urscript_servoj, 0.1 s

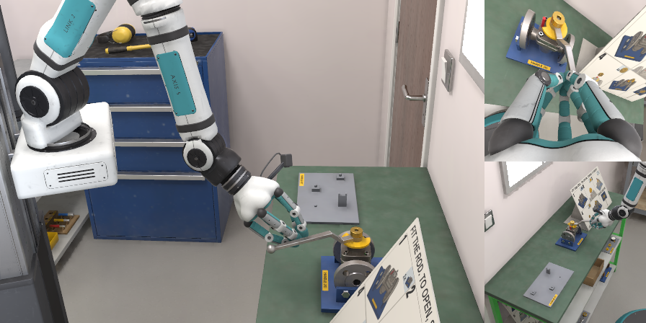R joints 33 29 138 -1 -35 109, 497 -284 1003, 62 -40 -68, -69 -68 -23, 1, tips 0 -12 147, 10 -7 150, 2 2 149, -8 8 149, -11 -4 149. Torso joints 802. Camera 197 -1187 1640, 19 88 -44, 97 -24 -5
servoj([0.5841, 0.5091, 2.4047, -0.0173, -0.6023, 1.8957])
rq_move(253)
set_thumb([0.000, -0.012, 0.147])
set_index([0.010, -0.007, 0.150])
set_middle([0.002, 0.002, 0.149])
set_ring([-0.008, 0.008, 0.149])
set_little([-0.011, -0.004, 0.149])
set_torso([0.802])

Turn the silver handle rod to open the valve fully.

servoj([0.6317, 0.5397, 2.3465, -0.0105, -0.5926, 1.8912])
rq_move(255)
set_thumb([0.000, -0.007, 0.144])
set_index([0.005, 0.002, 0.146])
set_middle([-0.004, -0.001, 0.145])
set_ring([-0.001, 0.001, 0.144])
set_little([-0.007, 0.001, 0.146])
